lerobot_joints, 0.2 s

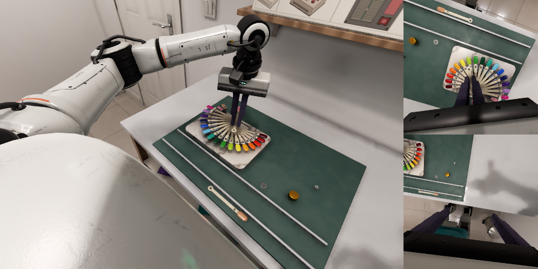R joints 117 41 -79 116 -58 105 -99, 326 -150 301, 0 0 -100, 0 -100 0, 128. L joints 80 45 -73 88 -97 100 -113, 518 270 114, 1 0 -100, -44 90 -1, 8. Torso joints 391. Base. Camera 128 56 501, 50 48 -72, 69 -73 0
{"right_j1.pos": 116.8, "right_j2.pos": 41.3, "right_j3.pos": -78.9, "right_j4.pos": 116.4, "right_j5.pos": -58.0, "right_j6.pos": 105.4, "right_j7.pos": -98.5, "right_grip.pos": 100, "left_j1.pos": 80.5, "left_j2.pos": 45.4, "left_j3.pos": -72.8, "left_j4.pos": 87.9, "left_j5.pos": -97.3, "left_j6.pos": 99.7, "left_j7.pos": -113.3, "left_grip.pos": 6, "t1.pos": 391.2, "forward.pos": 0.0, "left.pos": 0.0, "turn_left.pos": 0.0}

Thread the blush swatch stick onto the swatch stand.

{"right_j1.pos": 116.8, "right_j2.pos": 41.6, "right_j3.pos": -78.8, "right_j4.pos": 116.6, "right_j5.pos": -58.0, "right_j6.pos": 105.4, "right_j7.pos": -98.5, "right_grip.pos": 100, "left_j1.pos": 80.5, "left_j2.pos": 45.2, "left_j3.pos": -72.9, "left_j4.pos": 87.8, "left_j5.pos": -97.4, "left_j6.pos": 99.8, "left_j7.pos": -113.2, "left_grip.pos": 0, "t1.pos": 391.1, "forward.pos": 0.0, "left.pos": 0.0, "turn_left.pos": 1.6}
